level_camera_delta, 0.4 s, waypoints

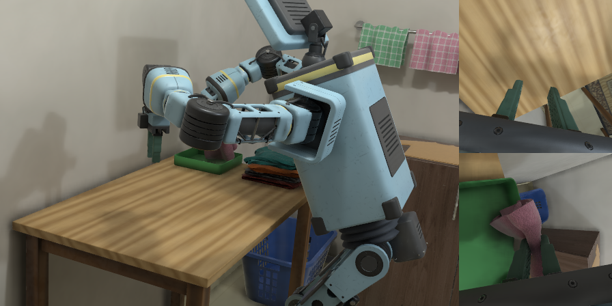R -10 544 2296, 32 62 71, 27 -78 56, 16. L -167 449 1589, 0 100 0, 36 0 -93, 39. Base. Camera 1461, 2 26 97, 100 -8 0

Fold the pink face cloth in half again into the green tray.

R492508483498500501494 L500501500499500500500 B500500500
